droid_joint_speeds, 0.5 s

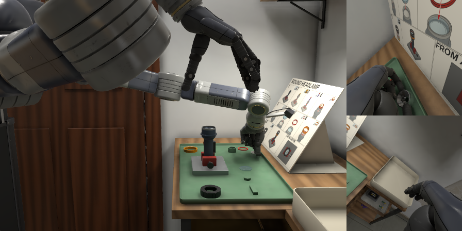R joints 42 103 -55 112 79 -106 67, 433 -131 316, 0 0 -100, 100 0 0, 96, tips 15 -12 123, 21 106 124, 4 106 125, -13 107 122, -28 104 102. L joints 27 75 -86 40 41 -88 102, 639 385 12, 0 0 -100, -9 -100 0, 16, tips 17 -24 107, 18 -68 108, 6 -44 68, -10 -40 61, -21 -40 55. Torso joints 544. Base. Camera 357 -712 372, -1 98 -19, 100 1 -2

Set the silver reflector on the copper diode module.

[0.00, 0.00, 0.01, 0.00, 0.01, 0.00, 0.00, 0.00, 0.000, 0.000, 0.000, 0.000, 0.000, 0.000, 0.000, 0.000, 0.000, 0.000, 0.000, 0.000, 0.000, 0.000, 0.000, 0.27, 0.10, -0.05, 0.56, 0.04, -0.13, -0.08, 0.98, 0.000, 0.000, 0.000, 0.000, 0.000, 0.000, 0.000, 0.000, -0.006, 0.000, -0.002, -0.007, -0.002, -0.001, -0.005, -0.002, 0.000, 0.000, 0.000]
